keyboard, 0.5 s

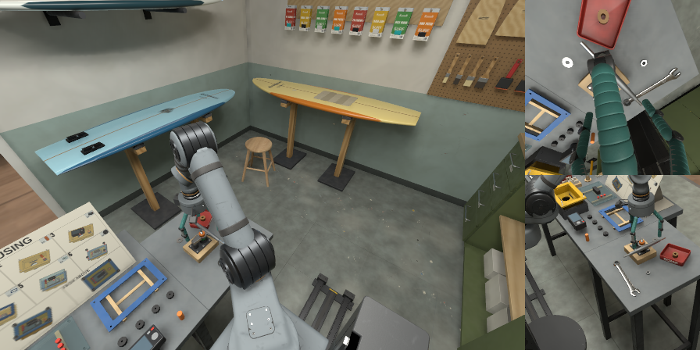R -250 742 564, 0 100 0, 59 0 80, 128. Base. Camera 853, 0 63 78, 100 0 0

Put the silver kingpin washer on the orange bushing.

> a52 r19 w7 q15 x40
